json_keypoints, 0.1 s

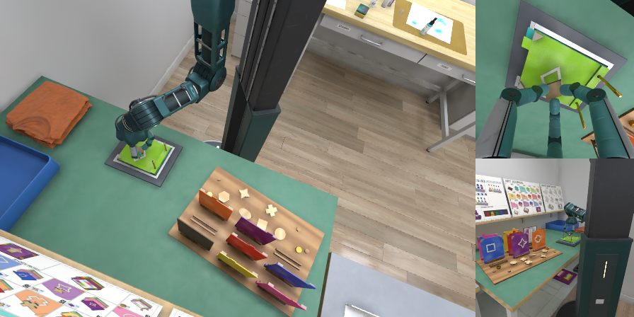R 330 114 73, 4 7 -100, -76 66 1, 20, tips 0 -20 152, 16 9 151, -14 8 150. Base. Camera 215 558 863, -25 -39 -89, -95 26 15
{"arm": {"points": [325.8, 106.3, 192.5, 345.5, 101.1, 72.6, 315.4, 127.2, 73.1], "thumb": [0.0, -19.9, 151.7], "index": [16.0, 9.2, 150.6], "middle": [-14.1, 8.2, 150.5]}, "base": [0.0, 0.0, 0.000]}

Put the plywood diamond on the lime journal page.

{"arm": {"points": [327.9, 110.4, 177.7, 342.7, 103.2, 58.1, 322.4, 117.6, 57.3], "thumb": [0.0, -13.8, 149.2], "index": [9.1, 5.4, 147.2], "middle": [-8.0, 4.2, 147.3]}, "base": [0.3, 0.0, 0.000]}
